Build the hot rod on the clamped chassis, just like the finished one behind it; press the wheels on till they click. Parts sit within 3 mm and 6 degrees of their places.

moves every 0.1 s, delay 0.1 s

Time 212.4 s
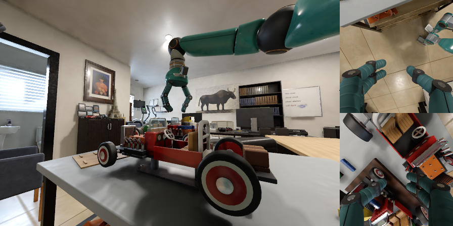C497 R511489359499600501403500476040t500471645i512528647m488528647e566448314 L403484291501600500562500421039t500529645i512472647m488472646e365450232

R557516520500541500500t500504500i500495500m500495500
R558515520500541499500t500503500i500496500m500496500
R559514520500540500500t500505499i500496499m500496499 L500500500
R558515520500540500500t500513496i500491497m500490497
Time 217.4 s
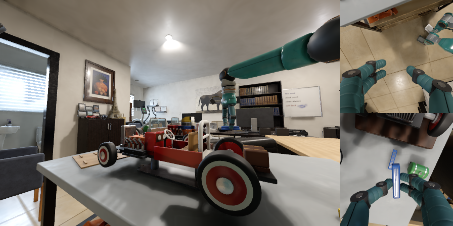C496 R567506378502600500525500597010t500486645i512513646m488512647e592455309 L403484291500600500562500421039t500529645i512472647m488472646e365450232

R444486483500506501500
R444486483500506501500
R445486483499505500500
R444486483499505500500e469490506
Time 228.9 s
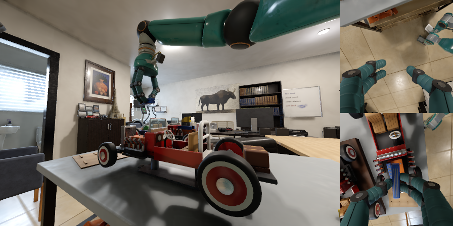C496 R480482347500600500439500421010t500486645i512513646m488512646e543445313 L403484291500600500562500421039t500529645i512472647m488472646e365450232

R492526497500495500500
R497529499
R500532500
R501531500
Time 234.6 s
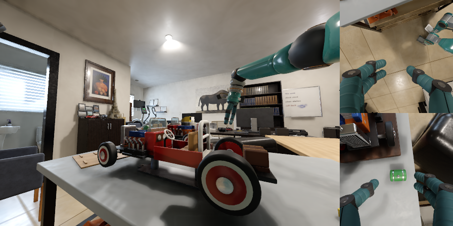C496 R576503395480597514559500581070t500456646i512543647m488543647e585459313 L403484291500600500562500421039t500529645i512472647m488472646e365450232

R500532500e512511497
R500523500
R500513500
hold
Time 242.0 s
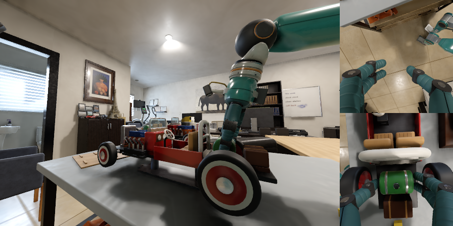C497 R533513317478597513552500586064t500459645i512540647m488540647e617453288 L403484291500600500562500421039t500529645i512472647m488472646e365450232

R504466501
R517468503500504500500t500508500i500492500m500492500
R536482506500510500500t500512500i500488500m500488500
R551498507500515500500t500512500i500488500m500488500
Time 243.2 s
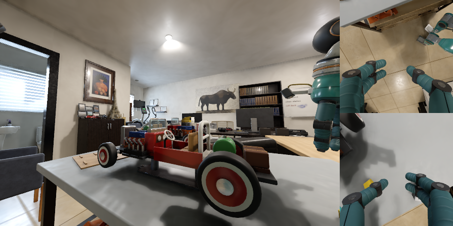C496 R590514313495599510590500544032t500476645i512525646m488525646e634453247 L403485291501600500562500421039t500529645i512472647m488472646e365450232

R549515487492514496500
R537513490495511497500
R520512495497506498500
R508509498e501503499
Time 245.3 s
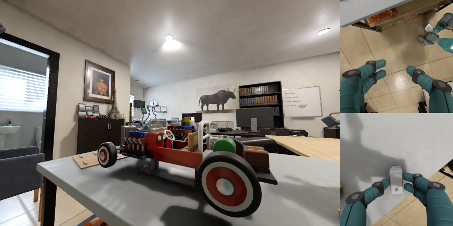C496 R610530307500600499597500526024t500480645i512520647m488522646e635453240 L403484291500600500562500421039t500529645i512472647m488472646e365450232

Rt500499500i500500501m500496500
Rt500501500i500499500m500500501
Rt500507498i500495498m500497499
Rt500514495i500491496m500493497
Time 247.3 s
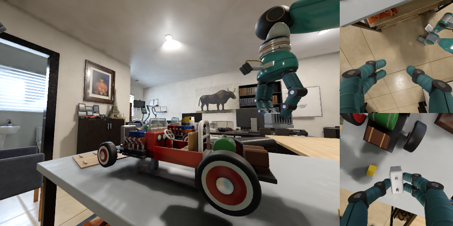C497 R565495322500600499497501600019t500483645i512518647m488519646e625451276 L403484291500600500562500421039t500529645i512472647m488472646e365450232

R449484515500457500500e464492541
R449485516500456501500
R449484516500456501500
R449484515501457500500
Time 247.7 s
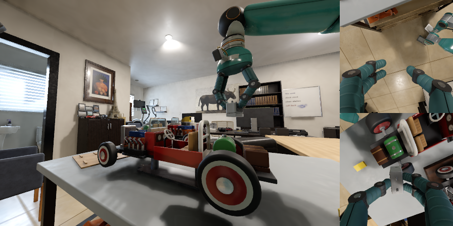C497 R543488329500600499436501577019t500483645i512518647m488519646e609448294 L403484291500600500562500421039t500529645i512472647m488472646e365450232

R449484515501457500500
R449484515500456500500e452487520
R450484515500456500500e451483514
R450484515501457501500e450483510
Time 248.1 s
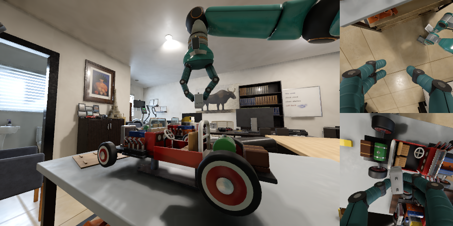C497 R520481336501600499402501521019t500483645i512518647m488519646e587445307 L403484291500600500562500421039t500529645i512472647m488472646e365450232

R449485515500456501500e447486507
R449484515500456500500e444485502
R449484516501456500500e441489499
R452486515501457501500e442496497
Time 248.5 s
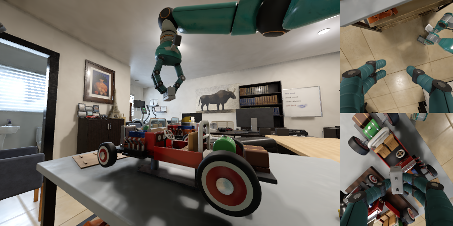C497 R498474343501600499410500456019t500483645i512518647m488519646e563438311 L403484291500600500562500421039t500529645i512472647m488472646e365450232

R457492513501460501500e445502495
R467502510501470500500e459505494
R478512507501480500500
R488521505501490501500
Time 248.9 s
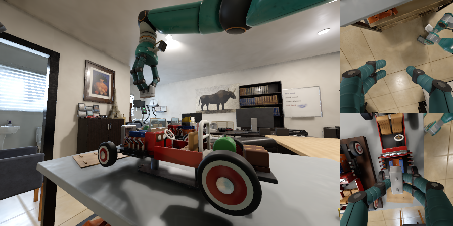C497 R481472348501600499444500417019t500483645i512518647m488519646e540438309 L403484291500600500562500421039t500529645i512472647m488472646e365450232

R495529503
R499532502500500500500
R500531500
R500531500
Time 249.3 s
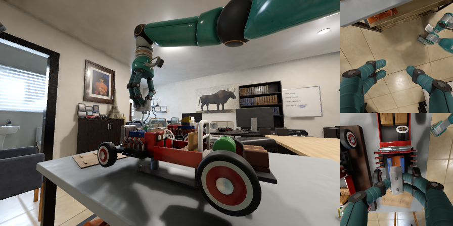C497 R478485350501600500449500414019t500483645i512518647m488519646e539444312 L403484291500600500562500421039t500529645i512472647m488472646e365450232

R500530500e508512506
R501525500m500488496e507508504
R500517499
R500509500
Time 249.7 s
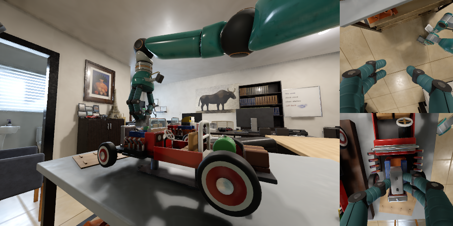C497 R479497350501600500448500414019t500483645i512518647m488519646e543450314 L403484291500600500562500421039t500529645i512472647m488472646e365450232

hold
hold
hold
R500502501499501501500
R500506502498503502500
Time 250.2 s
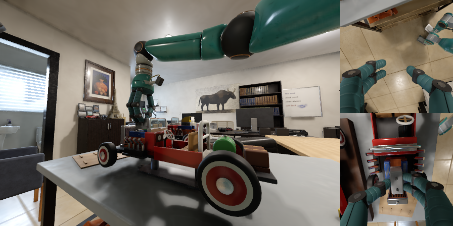C497 R479498350501600500448500414019t500483645i512518647m488519646e543451315 L403484291500600500562500421039t500529645i512472647m488472646e365450232

R501509502
R501510501
R500509500
R500507499
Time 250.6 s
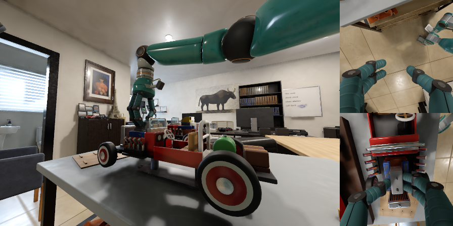C497 R479502350499600498446498416019t500483645i512518647m488519646e544453316 L403484291500600500562500421039t500529645i512472647m488472646e365450232

R500506499
R500505500
hold
hold
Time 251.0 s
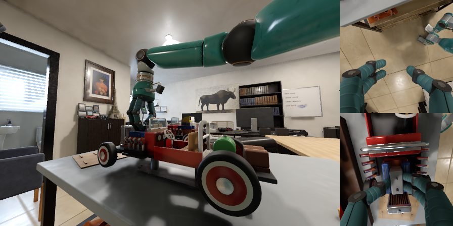C496 R479504350499600498446498416019t500483645i512518647m488519646e545455316 L403484291500600500562500421039t500529645i512472647m488472646e365450232

Rt500507498i500493498m500494498 L507500502500502500500
R500500501t500501500i500499500m500499500 L516500504500504500500
R500495501t500499500i500502500m500502500 L529500506500506500500
R501488500t500497500i500503500m500503500 L542500509500508500500e509495534
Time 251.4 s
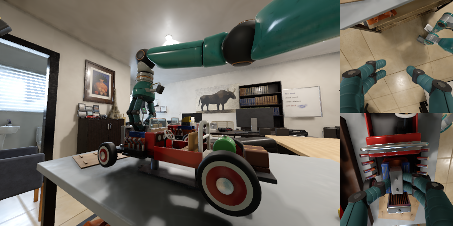C496 R479504350499600498446498416020t500482645i512519647m488519646e544455316 L407484292500600500559500420039t500529645i512472647m488472646e365450235

R502475499t500497500i500504500m500504500 L553500512500511500500e515493545
R507465497t500497500 L561500513500513500500e521493552
R522468492500502500500t500497500m500501500 L563500513500513500500e528492554
R538477487500504500500t500497500 L563499513500513499500
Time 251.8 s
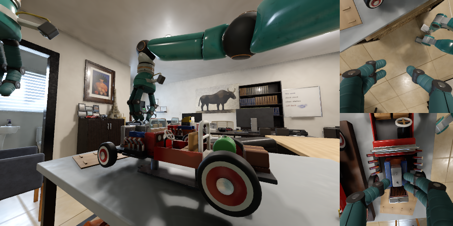C496 R480494349499600498446498416027t500479646i512523647m488523647e545450315 L429484296500600500546500411039t500529645i512472647m488472646e372448253

R550487484500505500500e556490498 L563499513500513499500
R556495482500506500500 L563500513500513500500
R557497480500506500500 L563500513500513500500
R557498480500506499500 L562501514500513499500e552495538
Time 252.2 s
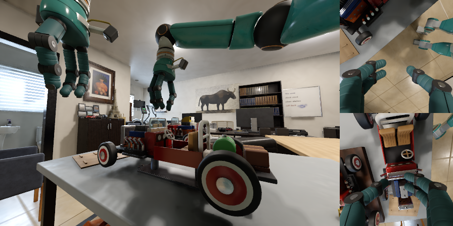C497 R500488343498600499440498420031t500476646i512523647m488523647e567445313 L456484301500600500527500404039t500529645i512472647m488472646e389445276

R557498480499506499500 L562500514501513499500e552494531
R556499481499505499500 L562500513501513499500e555496527
R556498481499505499500 L563500513500514500500e559498523
R556498481500506500500 L561500512500513500500e559499517
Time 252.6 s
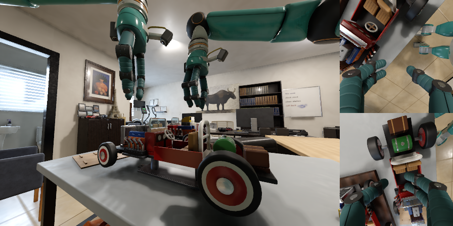C497 R525487333499600500433499425031t500476646i512523647m488523647e592446305 L484484307500600500508500400039t500529645i512472647m488472646e413443291

R556498481500506500500 L555500511501511499500e554499511
R557498481499506499500 L547500510501510499500
R556498481499506499500 L533500507501507500500
R555498482500506499500 L520501504500504500500
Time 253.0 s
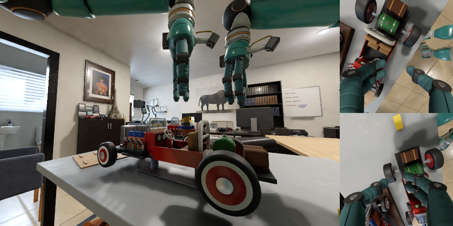C496 R550486324499600500427499432031t500476646i512523647m488523647e613447290 L508484312500600500490500401039t500529645i512472647m488472646e438442296

R548498484500505499500 L509500502500502499500
R541498486499504499500 L502500501501501499500
R528499490
R517500494500502500500 L499500500
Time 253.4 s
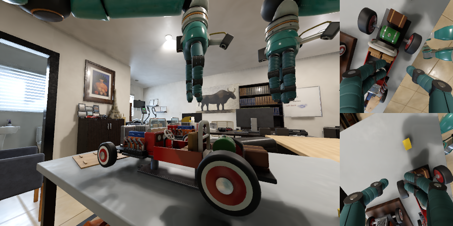C496 R571485317500600499422499438031t500476646i512523647m488523647e626449272 L514484313500600500486500401039t500529645i512472647m488472646e443443296

R508500498
hold
hold
hold
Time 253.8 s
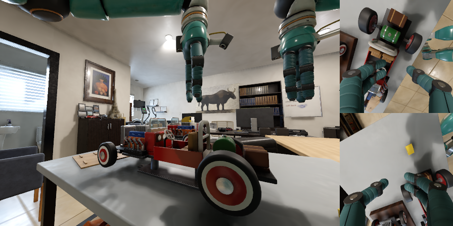C496 R576485315499600499421499439031t500476646i512523647m488523647e628450267 L514484313500600500486500401039t500529645i512472647m488472646e443443296

B500499499
B497496491
B492489476
B487481459
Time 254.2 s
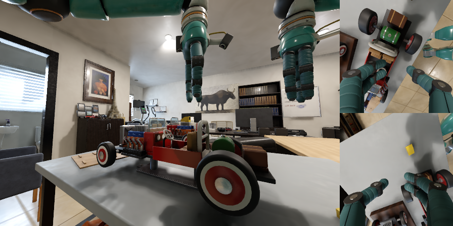C497 R576485315500600499421499439031t500476646i512523647m488523647e629450267 L514484313501600500486500401039t500529645i512472647m488472646e443443296

B483475446
B481471439
B480470437
B481472440
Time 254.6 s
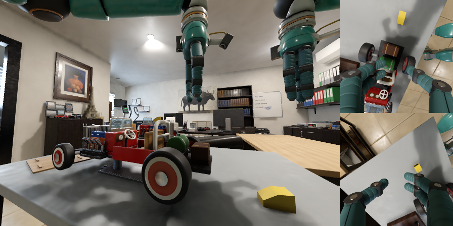C497 R576485315500600499421499439031t500476646i512523647m488523647e628450267 L514484313500600500486500401039t500529645i512472647m488472646e443443296

B483477448
B487482460
B493489476
L498500501
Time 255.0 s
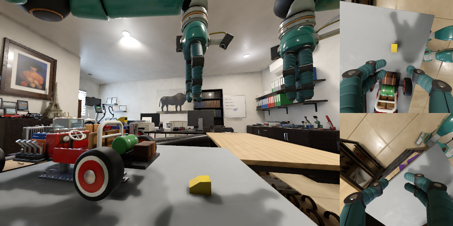C496 R576485315499600500421499439031t500476646i512523647m488523647e628450268 L514484313500600500486500401039t500529645i512472647m488472646e443443296

hold
hold
hold
hold
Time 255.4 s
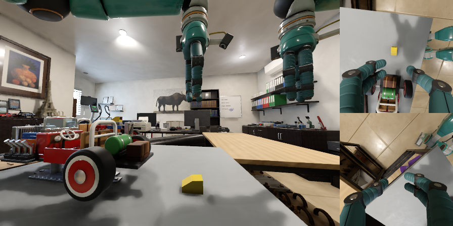C497 R576485315500600499421499439031t500476646i512523647m488523647e629450267 L514484313500600500486500401039t500529645i512472647m488472646e443443296

hold
hold
L500507501
L500515501
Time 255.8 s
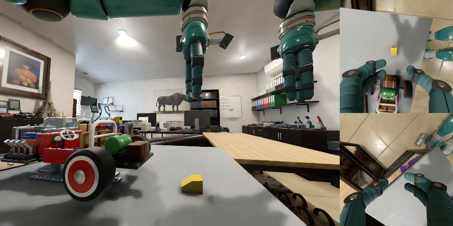C497 R576485315500600499421499439031t500476646i512523647m488523647e628450268 L514484313500600500486500401039t500529645i512472647m488472646e443443296

L499529502
L499542504
L499553505
L499558505
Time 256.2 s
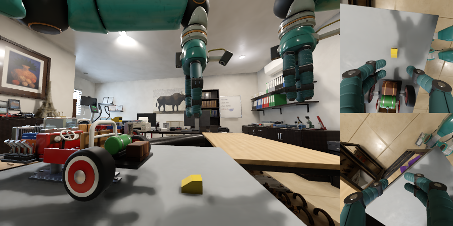C496 R576485315499600499421499439031t500476646i512523647m488523647e628450268 L514496314500600500486500401039t500529645i512472647m488472646e441449299

L499555505
L499547504500501500500
L499534503
L500520501
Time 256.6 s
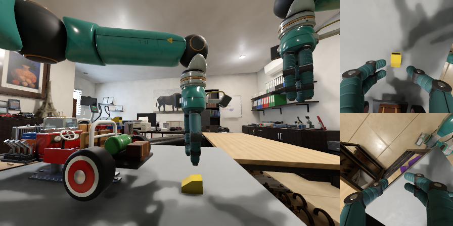C497 R576485315500600499421499439031t500476646i512523647m488523647e628450268 L513520316500600500485500401039t500529645i512472647m488472646e440462302

L500508500
hold
hold
L500500500
